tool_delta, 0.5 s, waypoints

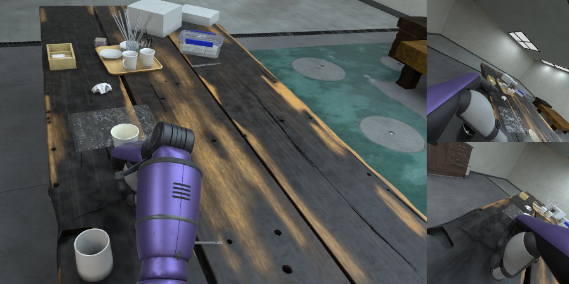R -176 796 776, -7 100 -2, -60 -2 80, 11, tips 29 56 196, 30 109 198, 11 76 130, -17 70 116, -37 69 104. L -676 499 747, 85 31 42, 43 5 -90, 168, tips 26 18 216, 37 -182 218, 7 -183 219, -22 -184 213, -49 -181 180. Camera 803, 6 59 81, 99 -11 0

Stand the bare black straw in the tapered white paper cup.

R499499507500500500499t500500500i500499500m500500500r500500500l500500500 L500500500
